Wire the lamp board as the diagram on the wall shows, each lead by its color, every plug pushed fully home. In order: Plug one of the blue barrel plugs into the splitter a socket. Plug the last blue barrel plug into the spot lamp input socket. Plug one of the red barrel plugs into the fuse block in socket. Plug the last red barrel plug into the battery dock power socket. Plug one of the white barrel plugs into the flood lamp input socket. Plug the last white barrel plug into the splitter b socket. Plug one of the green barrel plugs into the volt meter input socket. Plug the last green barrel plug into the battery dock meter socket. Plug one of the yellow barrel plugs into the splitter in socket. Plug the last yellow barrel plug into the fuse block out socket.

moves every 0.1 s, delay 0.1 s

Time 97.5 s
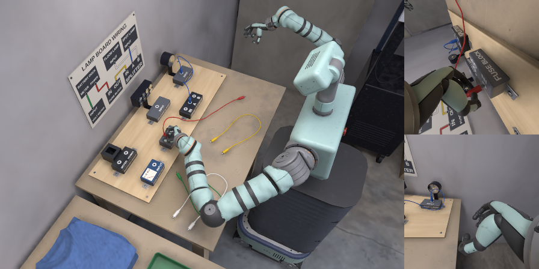C553 R558753580456582464437500578024t513514590i513565592m505536562e656754567 L458786462415548520477501403002t514473590i516454592m505462552e510759361

L501499499t506471478i508526474
L502496500
L502493500
L502491500t504474481i507525476
L502493500t503477485i506523480m500499499
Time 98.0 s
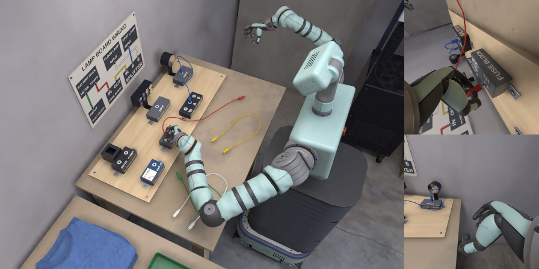C553 R558753580456583464437500578024t513514590i513565592m505536562e656754567 L458785462415548520477501403001t516472590i516454592m505462552e510758361

Lt503481488i505520484m500499498
Lt502484492i504517488
Lt502486493i504515489
Lm500500501
hold
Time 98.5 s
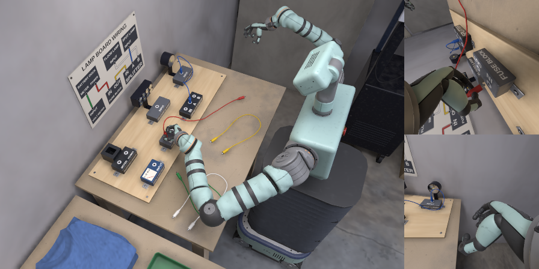C553 R558753580456583464437500578024t513514590i513565592m505536562e656754567 L459784463415548520477501403002t516473591i516454592m505461551e509758361

L501499499500500501500
L501499499498500504500
L501500499497500507500
L501501499496500508500
L501501498497500506500
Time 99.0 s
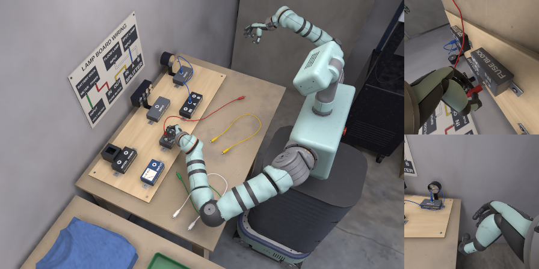C553 R558753580456583464437500578024t513514590i513565592m505536562e656754567 L458784462412543519477497403003t516473590i516454592m505461552e510759361

L501503498
L501505499500500501500
L501504499
L501502499
Lt502482490i504517487m500501501
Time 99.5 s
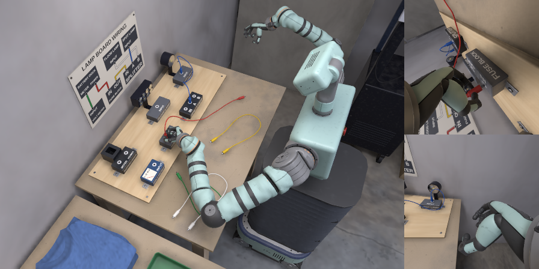C553 R558753580456582464437500578024t513514590i513565592m505536562e656754567 L459786462410539518478494403003t515473590i516454592m505461552e510762361

L500502499t503479487i505519484
Lt504476485i506521481
Lt505474482i506523478
L500500498t506472479i507525475
L500497498t506471478i508526474
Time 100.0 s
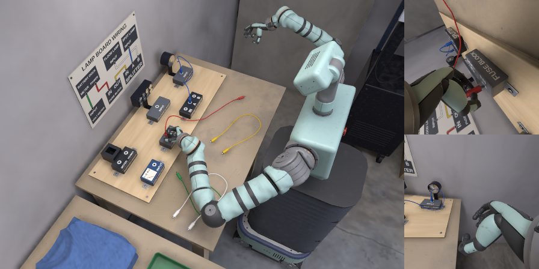C553 R558753580456582464437500578024t513514590i513565592m505536562e656754567 L459786462410539518478494403002t514473590i516454592m505462552e510762362

L500494499
L499494501t505473480i507525475
L499497502t504477484i506523479m500499499
L500500501t503480488i505520484m500499498
L501502499t502484491i504517487
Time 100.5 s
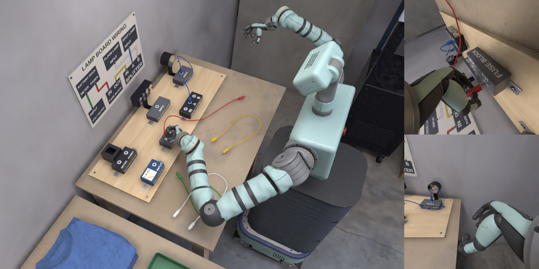C553 R558753580456583464437500578024t513514590i513565592m505536562e656754567 L458785463410539518478494403002t516472590i516454592m505462552e510761362

L501503498t501486493i503515489
L500503499m500500501
Lt502484492i504516488
Lt503481489i504519485
Lt504478486i505521482
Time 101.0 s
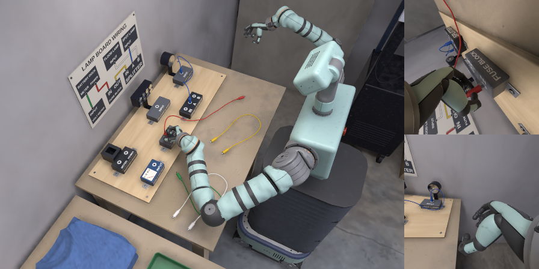C553 R558753580456582464437500578024t513514590i513565592m505536562e656754567 L458786463410539518478494403002t515473590i516454592m505461551e510762362

Lt504475484i506522480m500501501
Lt505472480i507525475
L501502497t505471478i507526473
L501503495
L501505495
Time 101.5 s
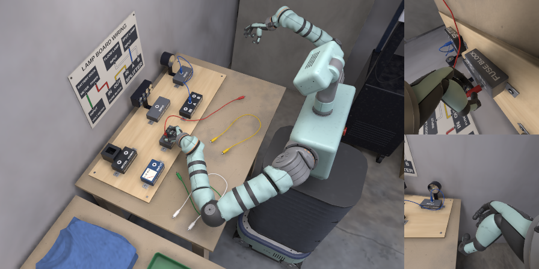C553 R558753580456582464437500578024t513514590i513565592m505536562e656754567 L458786463410539518478494403001t515472590i516454592m505462553e510762362

L500507495
L500510494
L499511494t506474480i508528472
L499513495t507474479i508528473
L498514495
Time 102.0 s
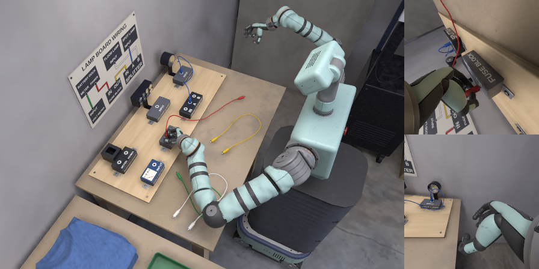C553 R558753580456582464437500578024t513514590i513565592m505536562e656754567 L459788462410539519477494403000t512470589i515451592m505462553e511763361

hold
hold
L499509496
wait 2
L500503499
L502497502
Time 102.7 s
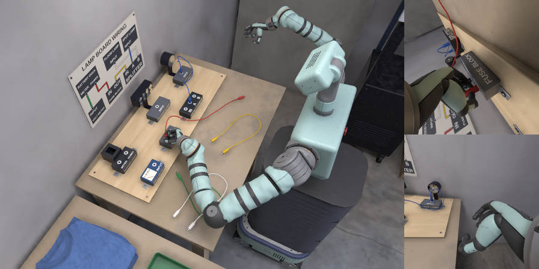C553 R558753580456582464437500578024t513514590i513565592m505536562e656754567 L458789462410539519478494403000t511469589i515451592m505462553e512764361

L502495503
L502494502
hold
hold
hold
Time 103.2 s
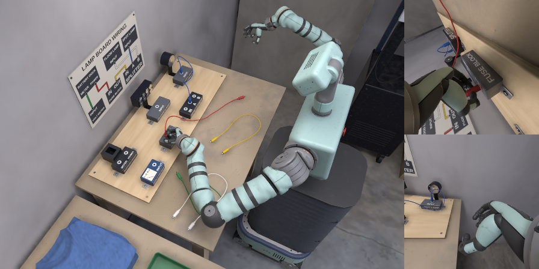C553 R557753579456583464437500578024t513514590i513565592m505536562e656754567 L458789462410540518478494403000t514470590i515452592m505462553e511763362

hold
L501501498t504479485i506523482
L500505495t501492496i502509496
L500502495t500501500i500501500
L499499495t502502500i500499499
L498498496t501502500i499499499
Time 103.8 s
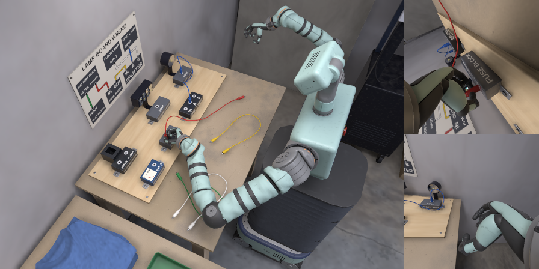C553 R558753580456582464437500578024t513514590i513565592m505536562e657754567 L459789462410539519477494403001t512470589i516451593m505462553e511764361

Lt501502500i500499499
Lt500505500i499496499m500500501
Lt500510502i499490499m500501505
Lt500510501i499488499m500500505
L503497499t500502501i499496500m500500505
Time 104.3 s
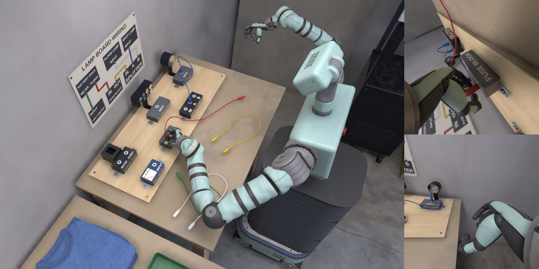C553 R558753580456583464437500578024t513514590i513565592m505536562e656754567 L458789461410540518478494403008t514475590i515446592m505463553e511763361

L511490499t500504500i500497500m500500505
L520482499501500499500t500504500i500498500
L527475502504500494500m500500503
L530473505507501490500
L526476506508502487500m500500501
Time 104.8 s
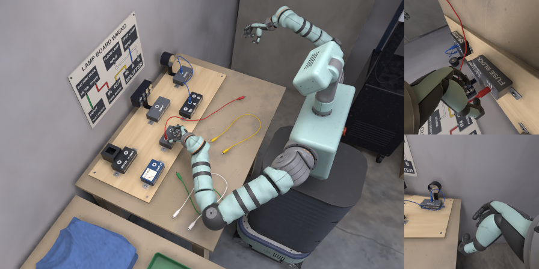C553 R558753580456583464437500578024t513514590i513565592m505536562e656754567 L466782462411542519478497403022t514485591i514436591m505463561e511761359

L521480507509502485500
L519482509509501484500
L519483510509501483500
L519484511509502483500
L519485512508502483500
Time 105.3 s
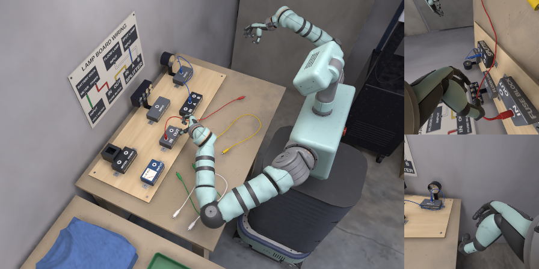C553 R558753580456583464437500578024t513514590i513565592m505536562e656754567 L478772467427562529478519404023t514485591i514436591m505463562e510756359

L520486513507502483500
L520486514506502483500
L520487516506502483500
L520489517506501482500
L521491518505501482500
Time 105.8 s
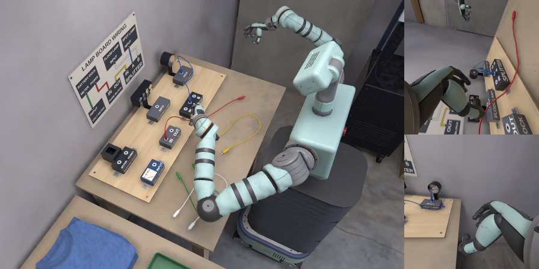C553 R558753580456583464437500578024t513514590i513565592m505536562e656754567 L490766475451577540484537409023t514485591i514436591m505463562e507754364

L521491519504502482500
L521493520503502482500
L522496521502501482500
L522498522502501482500
L522499523501501482500
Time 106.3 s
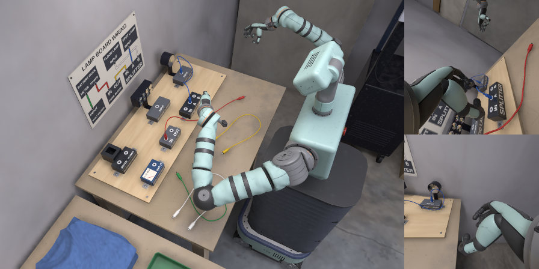C553 R558753580456583464437500578024t513514590i513565592m505536562e656754567 L502763487481587546497546411023t514485591i514436591m505463562e503755375

L521501523500500482500
L521504523499500481500
L522506524499500481500
L522508524498499482500
L521510524497499482500
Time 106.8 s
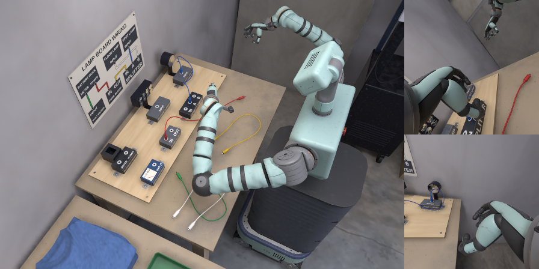C553 R558753580456583464437500578024t513514590i513565592m505536562e656754567 L515765500512588545513543411023t514485591i514436591m505463562e503758390

L520513524496499483500
L521516524495498483500
L521518523495497483500
L520520522494497483500
L519523522493496484500
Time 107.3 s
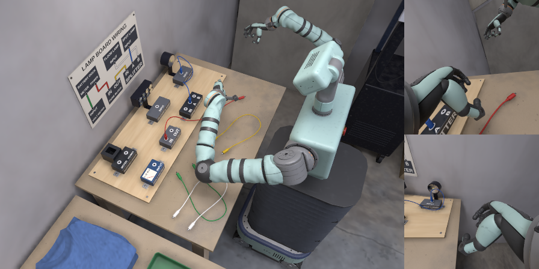C553 R558753580456583464437500578024t513514590i513565592m505536562e656754567 L526772513538584539527530409023t514485591i514436591m505463562e505763405

L519525521492495484500
L519527519492495485500
L518527516493496488500
L515525513495496492500
L511521508497497496500
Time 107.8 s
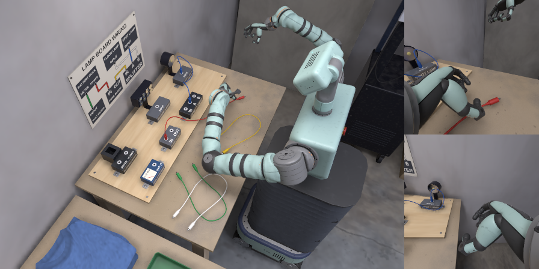C553 R558753580456583464437500578024t513514590i513565592m505536562e656754567 L538788525560574530540504409023t514485591i514436591m505463562e512770418

L508515504499499498500
L505507501
hold
hold
L502499499
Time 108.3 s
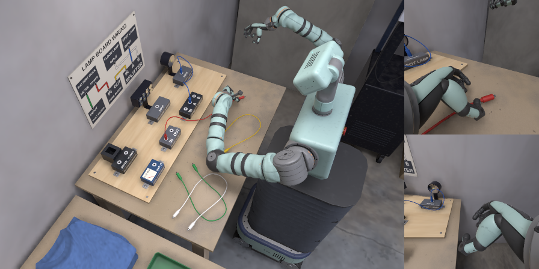C553 R558753580456583464437500578024t513514590i513565592m505536562e656754567 L542795528563572530543500410023t514485591i514436591m505463562e515773421

L510503502500501500500t500495500i500505500
L518508505500502500500
L518512504i500505500
L514514503500502500500i500505500
L507512501t500498500i500505500
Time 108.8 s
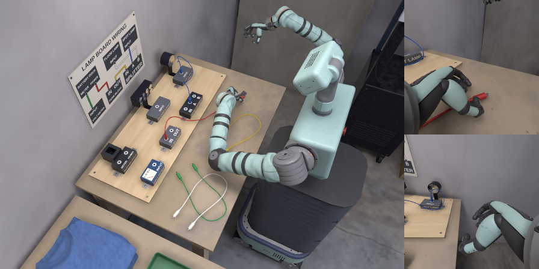C553 R558753580456582464437500578024t513514590i513565592m505536562e656754567 L548799530563572528541500409017t514481591i514440591m505463562e518776423

L502508499i501505500
Lt501497500i501505500
L500500498t501497500i501505500
Lt501496500i501505500
Li500505500
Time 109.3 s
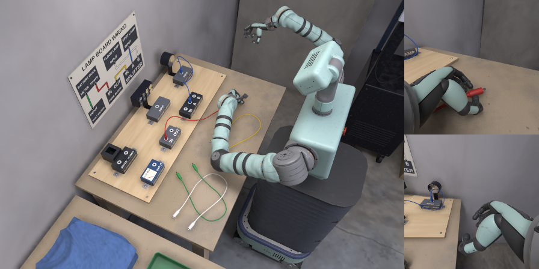C553 R558753580456583464437500578024t513514590i513565592m505536562e656754567 L549804531564572527540500408010t514478591i515448592m505463562e520778424

Lt500496499i500505500
Lt500496499i500505500
Lt500496497i501505497
Lt502484491i504515489m500500498
Lt503474482i506523478m500500497
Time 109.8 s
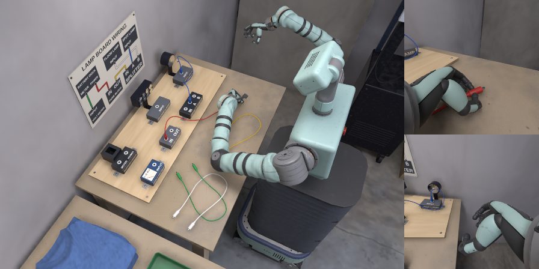C553 R558753580456582464437500578024t513514590i513565592m505536562e656754567 L549804531564572527540500408004t515474591i515453592m505463562e520778424

Lt504472479i507524475
Lt504474482i507524478m500500497
Lt503477485i505522482
L500496499t503481488i505520485m500500497
L499486498500500501500t502485492i504517488
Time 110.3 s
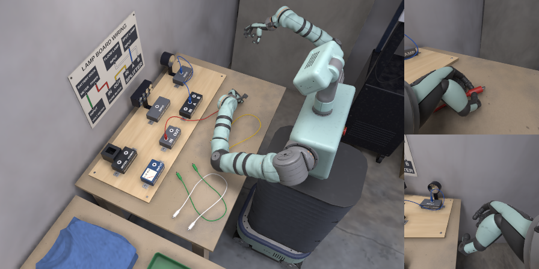C553 R558753580456582464437500578024t513514590i513565592m505536562e656754567 L549804531564572527540500408002t515472590i515453592m506463558e520778424

L496474496500501502500t502486492i504516488m500500497
L489463490498502506500
L480458484496502511500t502484491i504517487m500500498
L473460480495503514500t502481489i505520485m500500498
L469464477494504515500t503478486i506522481m500499498
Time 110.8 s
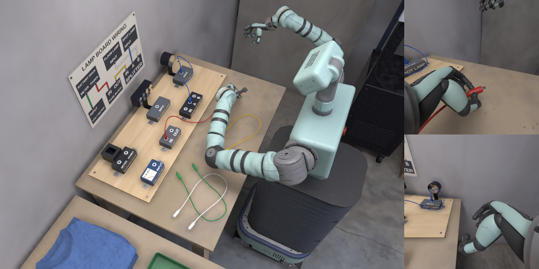C553 R558753580456582464437500578024t513514590i513565592m505536562e656754567 L545792528559577525538500408002t515473590i515453592m506463555e513767422

L465469475494504515500t503475483i506523478
L463473474494504515500t504473480i507525475
L462476473494503515500t505471478i508526472
L461479472495503515500t505471477
L460482471495504515500
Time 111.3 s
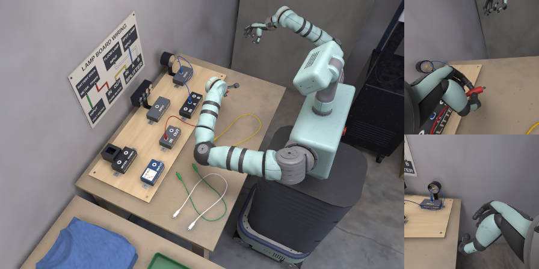C553 R558753580456582464437500578024t513514590i513565592m505536562e656754567 L523775514534593512532501405002t515472590i515453592m506462553e503749414

L460484471495504515500t504473479i507526473
L460486471495503515500
L459487471495503515500t505472477i508527471
L459489471496503516500t504474481i507525475
L459490471496503516500t503478485i506523479m500500499
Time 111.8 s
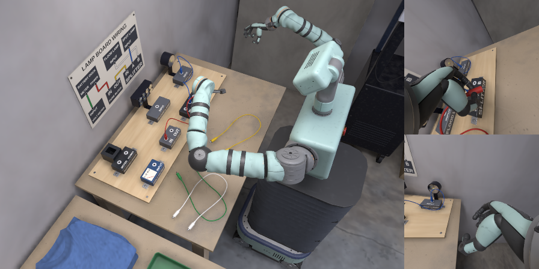C553 R558753580456582464437500578024t513514590i513565592m505536562e656754567 L500767498506600502525501403002t515472590i515453593m506462553e499739402

L459492470496503516500t502481489i505520483m500499498
L459493470496504515500t502485492i504517487
L459494471497504515500t502486493i504516488m499500500
L459496471497503516500t502486492m500501501
L459498470497503516500
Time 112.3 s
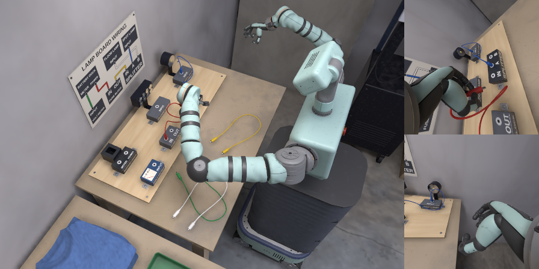C553 R558753580456582464437500578024t513514590i513565592m505536562e656754567 L476763483477597497518501402003t515473591i515453592m505461551e499737390

L459498470497503516500
L458500469498503516500t502484492i504517487
L458502469498503516500t503481489i505519484m500500501
L459504470498503516500t503478486i505521481
L459505470498503516500
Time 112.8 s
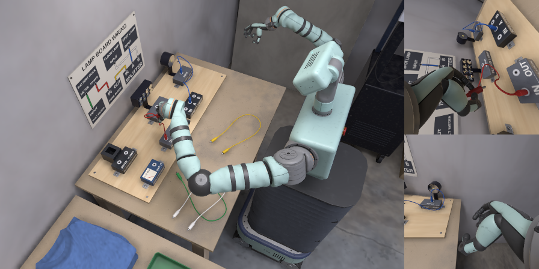C553 R558753580456582464437500578024t513514590i513565592m505536562e656754567 L451763467449586494512501401003t515473591i515454592m506462552e500739379

L459508470498503517500
L459511471499503517500t504475484i506523478
L461516471499503516500t505473481i507525475
L463521473499503515500t505471477i508526471
L471524479500502510500
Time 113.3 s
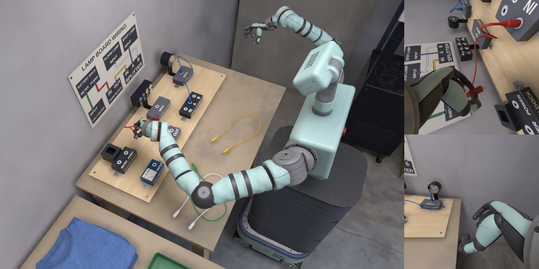C553 R558753580456582464437500578024t513514590i513565592m505536562e656754567 L428769451426567496506500400002t515473591i515454592m505462553e503746371

L480525485500501506500
L489522491t505471478
L496516496t504474482i507525475m500500499
L499508498t503478485i506523479m500499498
L501503499t503481489i505520483
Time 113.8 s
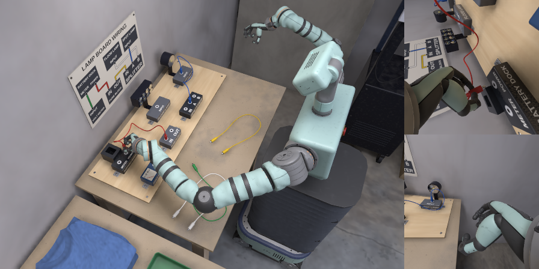C553 R558753580456583464437500578024t513514590i513565592m505536562e656754567 L417781444419559498503500400002t515472591i515453592m505462553e504753371

Lt502485492i504517487
Lt502486493i504516488
hold
Lm500501501
hold
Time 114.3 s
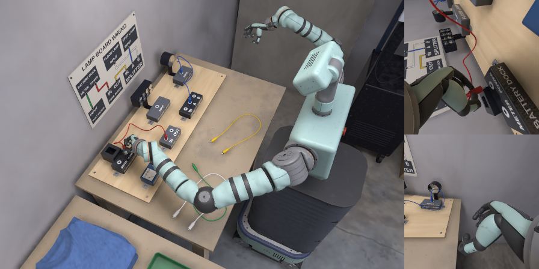C553 R558753580456583464437500578024t513514590i513565592m505536562e656754567 L417782444419559497504500400003t515473591i515454592m505461551e504753371

hold
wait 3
L502501499500500503500
L502503499501500506500
L502503499501500508500
L502503498500500507500
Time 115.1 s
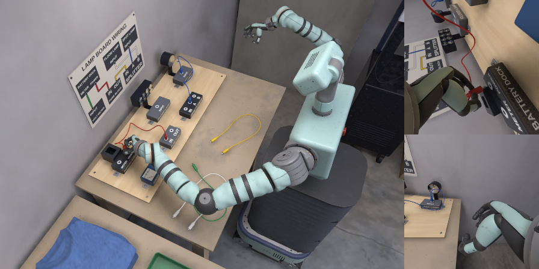C553 R558753580456583464437500578024t513514590i513565592m505536562e656754567 L417783444416554498504501400003t515473591i515454592m506462552e505755370

L502504499500500504500
L501505499
L501504499
L501503499
Lt502484491i504517486m500500501
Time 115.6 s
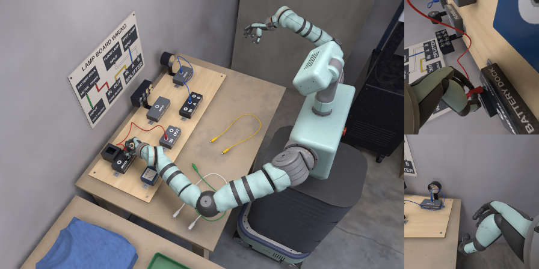C553 R558753580456583464437500578024t513514590i513565592m505536562e656754567 L417786444413550498503502400003t514473591i515454592m506462552e506759370

Lt503481489i505519483
Lt504478486i506521480
Lt505475484i507523477
Lt505471479i507525472
L501502498t506470478i508526471
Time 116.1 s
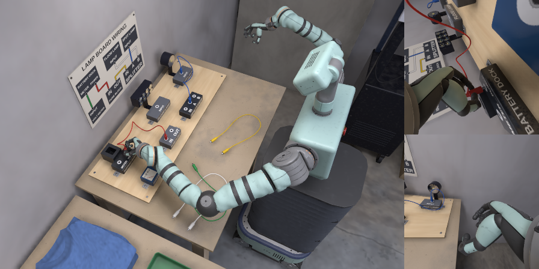C553 R558753580456582464437500578024t513514590i513565592m505536562e656754567 L417786444413550498503502400003t514473591i515454592m506462553e506759370

L501503498
L500505497500500500500t506471478
L500507497
L499510496
L499512496
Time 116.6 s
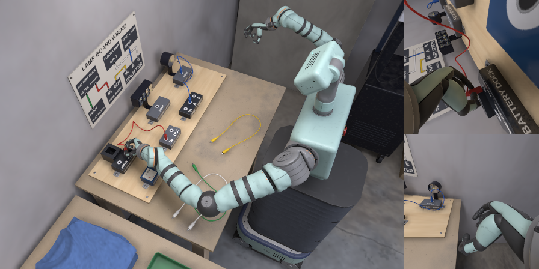C553 R558753580456582464437500578024t513514590i513565592m505536562e656754567 L417787444413549498503502400001t514471591i515452593m506462553e506760370

L499514496t507473479i509528469
L499515496t507473477i508528472
L499514496
hold
hold
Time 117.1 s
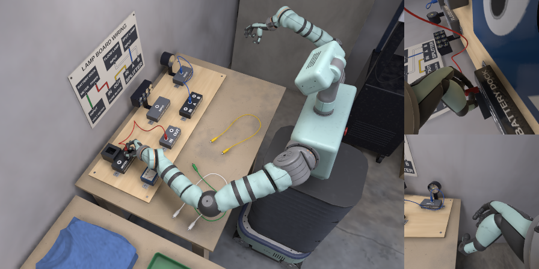C553 R558753580456582464437500578024t513514590i513565592m505536562e656754567 L417789443413549498503503400000t510469589i515450593m506462553e507761370

Lt509475480
hold
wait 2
L499509495
L498510494
L498511494
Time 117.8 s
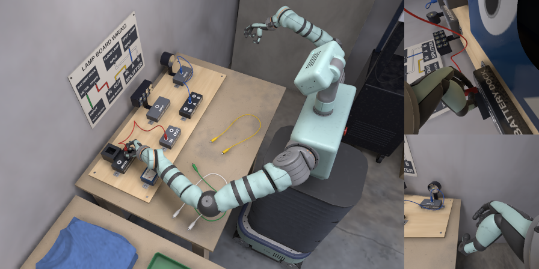C553 R558753580456582464437500578024t513514590i513565592m505536562e656754567 L417790443413549499503503400000t510468589i515450593m506462553e507761370

L499512495
hold
hold
hold
L500505497
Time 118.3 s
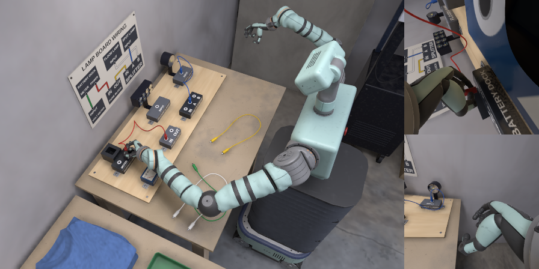C553 R558753580456582464437500578024t513514590i513565592m505536562e656754567 L417790443413549499503503400000t509468588i515449593m506462553e507761370

L501500498
hold
L501502496
L500505495
L499508494
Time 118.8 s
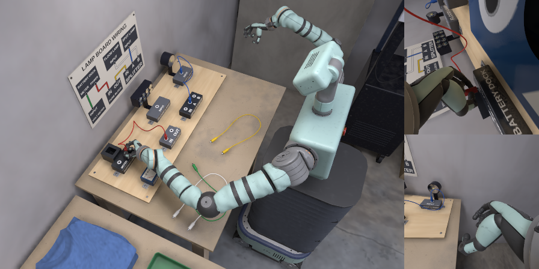C553 R558753580456582464437500578024t513514590i513565592m505536562e656754567 L417790443413550498503502400000t510468589i515449593m506462553e507760370

L499511493
L498513492
hold
L498513493
hold
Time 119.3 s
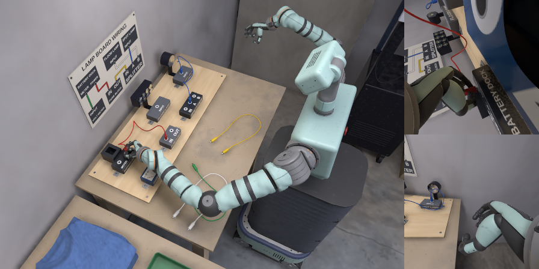C553 R559753580456582464437500578024t513514590i513565592m505536562e656754567 L417790443413549499503503400000t509467588i515448593m506462553e507760370

hold
hold
L500504495
L501501497
L502497498
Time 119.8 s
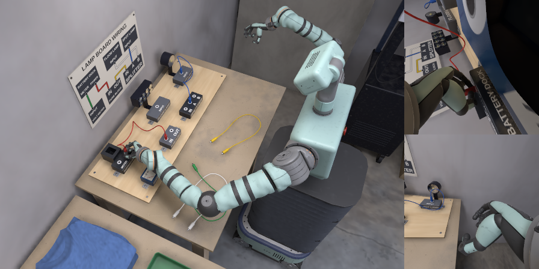C553 R558754580456582464437500578024t513514590i513565592m505536562e656754567 L417791442414550498503502400000t510466588i515447593m506462553e507760370

L503495499
L504495499
L504496499500500501500
hold
hold
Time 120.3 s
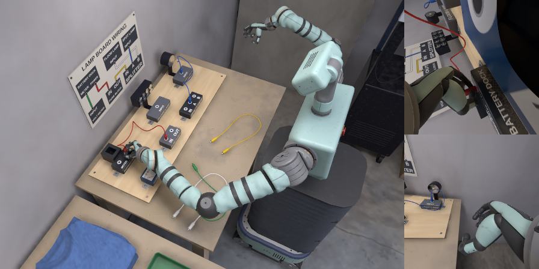C553 R557753580456583464437500578024t513514590i513565592m505536562e656754567 L417791443413549498504502400000t512467589i515448593m506462553e507761369

L503499499
L503501499
L503503499
L503504499
L503505499
hold
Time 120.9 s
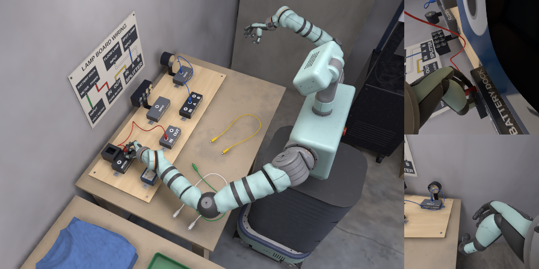C553 R558753580456582464437500578024t513514590i513565592m505536562e656754567 L417791443413549498504502400000t512467589i515448593m506462553e507761370

hold
L503500501
L502496503
L502493503
L503492503t507476478
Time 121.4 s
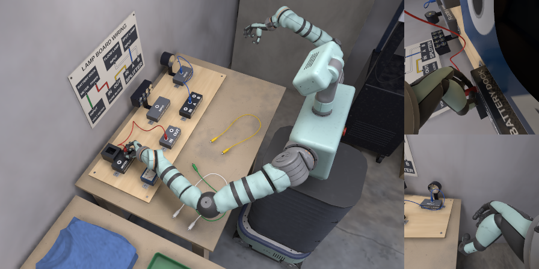C553 R557753579456583464437500578024t513514590i513565592m505536562e656754567 L417791443413550498504502400000t512468589i515449593m506462553e507761370

hold
L503493502
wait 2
L504498500t504480484i506526481
L504502498t501492495i502510495
L504500498t500501500i500499500
